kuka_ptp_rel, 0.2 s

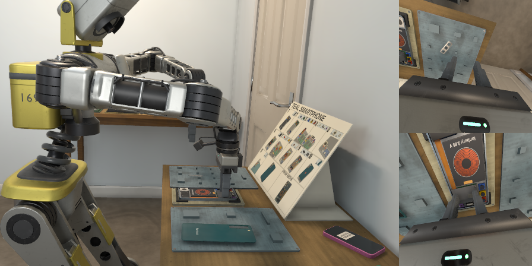R joints 86 8 -106 81 -91 73 -110, 445 12 25, 0 0 -100, -5 100 0, 32. L joints 109 65 -114 126 -87 81 -118, 348 252 127, 0 0 -100, -6 100 0, 40. Torso joints 393. Base. Camera 308 -992 423, 5 97 -22, 100 -4 5

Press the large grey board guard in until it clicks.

R: PTP_REL {A1 -1.04, A2 -0.33, A3 -0.51, A4 -1.00, A5 -0.58, A6 -0.76, A7 -0.41}
L: PTP_REL {A1 -0.10, A2 -0.13, A3 -0.03, A4 -0.31, A5 0.06, A6 -0.06, A7 -0.19}
